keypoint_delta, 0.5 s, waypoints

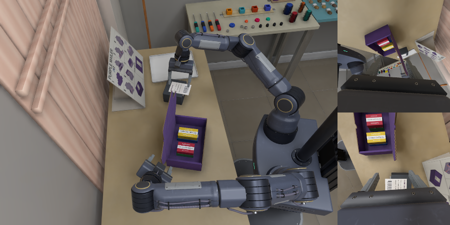R 3 914 811, -11 95 -28, -98 -7 18, 84. L -76 863 366, 15 67 73, -82 -33 47, 70. Base. Camera 1928, -4 82 57, 100 5 0

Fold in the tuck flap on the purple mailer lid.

R500500500 L503501571485490503515429556 B500500500
